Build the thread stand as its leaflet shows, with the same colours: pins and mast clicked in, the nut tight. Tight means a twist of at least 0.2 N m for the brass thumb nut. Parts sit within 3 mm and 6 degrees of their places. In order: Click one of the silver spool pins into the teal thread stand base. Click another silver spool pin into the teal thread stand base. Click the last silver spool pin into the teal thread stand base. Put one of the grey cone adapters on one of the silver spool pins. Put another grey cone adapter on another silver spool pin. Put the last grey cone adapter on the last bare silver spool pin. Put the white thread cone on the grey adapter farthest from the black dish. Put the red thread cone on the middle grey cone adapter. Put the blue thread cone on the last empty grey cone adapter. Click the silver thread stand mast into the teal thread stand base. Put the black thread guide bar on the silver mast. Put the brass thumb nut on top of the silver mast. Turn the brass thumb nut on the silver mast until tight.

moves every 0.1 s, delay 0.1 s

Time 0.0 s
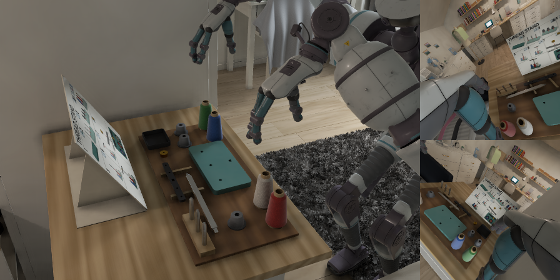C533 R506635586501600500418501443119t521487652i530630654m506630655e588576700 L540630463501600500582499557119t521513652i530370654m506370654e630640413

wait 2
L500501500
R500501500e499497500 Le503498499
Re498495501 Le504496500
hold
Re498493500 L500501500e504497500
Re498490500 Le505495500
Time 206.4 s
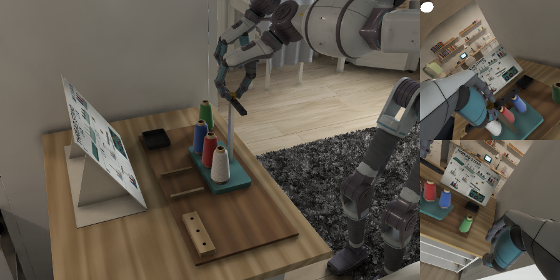C533 R524655612501600500402501480031t522532653i533584655m509584654e586548714 L518638520486599497598514515013t526458652i534422655m508426653e622566436

L500500501501513500500
hold
Lt490482493i498515495m501504498
hold
Lt492485495i499513496
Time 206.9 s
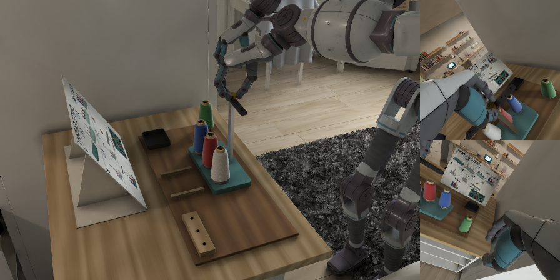C533 R524655612501600500402501480031t522532653i533584655m509584654e586548714 L518638520486599500599514498014t526458652i533421655m508427653e626565433

Lt496494498i499506498m500501499
Lt500501500i499500500m500499500
Li499499500
Lt499501500
Li500499500m500498500
L500499503
L500492503t498504500i500496500m500494501
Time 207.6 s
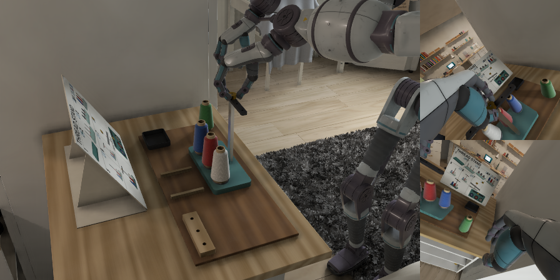C533 R524655612501600500402501480031t522532653i533584655m509584654e586548714 L518638520486599501599514497017t527460652i533418655m507427652e626565432

L502482503t497504500i500500499m501493501
L515475501t497506500i500498499m502490501e509481494
L533476497t497508501i500496500m502491501
L546481494t498511501i500492500m501491501
L552484492t498512501i500490500m500491501e533488479
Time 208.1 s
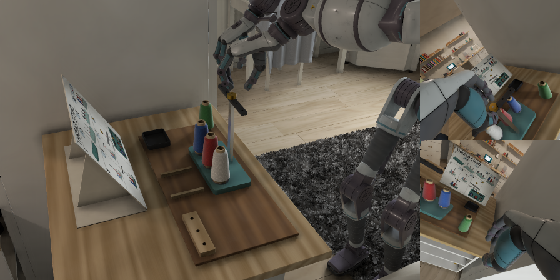C533 R524655612501600500402501480031t522532653i533584655m509584654e586548714 L524630521485599501599515497032t524467652i533415655m509415654e630559429

L555486492500500499500t498512500i500490500m500490500e535487480
L555486493e536488481
L554488494m500496500e536490482
L553487494e536490483
L544489495e531491486
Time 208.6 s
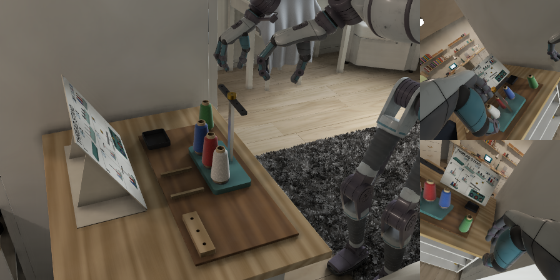C533 R524655612501600500402501480031t522532653i533584655m509584654e586548714 L553622517485599501599515497059t521482653i533403655m509403654e649554419

L533493495
L517495497
L506499499
hold
hold
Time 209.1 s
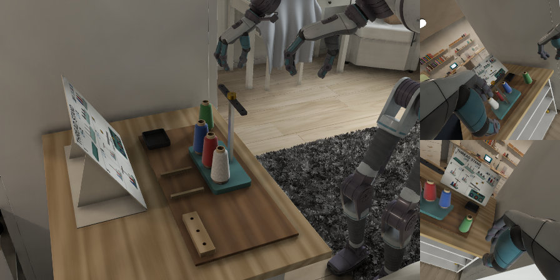C533 R524655612501600500402501480031t522532653i533584655m509584654e586548714 L568618515485599501599515497060t521482653i533402655m509402655e660552414

hold
hold
hold
hold
hold
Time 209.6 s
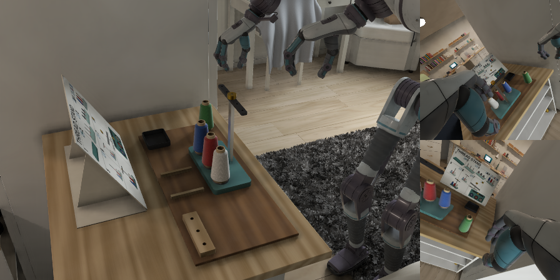C533 R524655612501600500402501480031t522532653i533584655m509584654e586548714 L568618515486599501599514497060t521482653i533402655m509402655e660552414

hold
hold
L500500500
hold
hold
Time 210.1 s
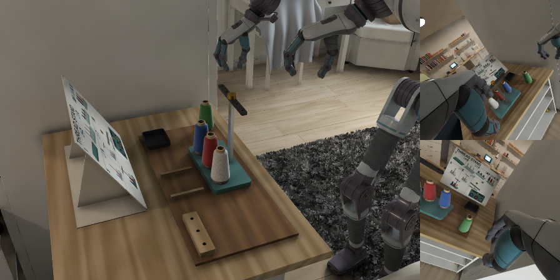C533 R524655612501600500402501480031t522532653i533584655m509584654e586548714 L567618515486599501599514497060t521482653i533402655m509402655e660552414

hold
hold
hold
hold
hold
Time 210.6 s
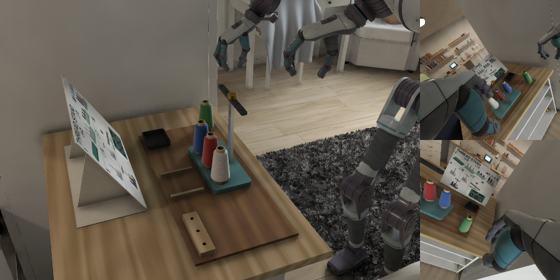C533 R524655612501600500402501480031t522532653i533584655m509584654e586548714 L567618515486599501599514497060t521482653i533402655m509402655e659552414

done
